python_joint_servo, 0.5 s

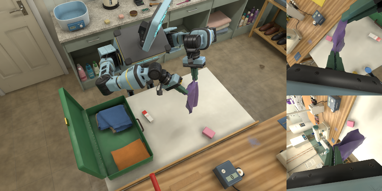R joints 143 23 -75 83 -89 61 -64, 626 16 383, 54 62 -57, -48 -34 -81, 4. L joints 157 24 -83 80 -84 100 0, 569 115 390, 45 -3 -89, -76 -54 -37, 3. Torso joints 320. Base. Camera 1115 -433 1240, -54 22 -81, 42 91 -3
right.servo_j([2.490, 0.396, -1.305, 1.443, -1.557, 1.072, -1.121])
right.gripper.move(0.004)
left.servo_j([2.746, 0.414, -1.444, 1.402, -1.461, 1.747, 0.005])
left.gripper.move(0.003)
torso.move(0.320)
base.move(0.000, 0.000, 0.000)

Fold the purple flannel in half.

right.servo_j([2.489, 0.398, -1.304, 1.445, -1.558, 1.072, -1.121])
right.gripper.move(0.006)
left.servo_j([2.746, 0.412, -1.444, 1.401, -1.462, 1.749, 0.006])
left.gripper.move(0.000)
base.move(0.000, 0.000, -0.001)
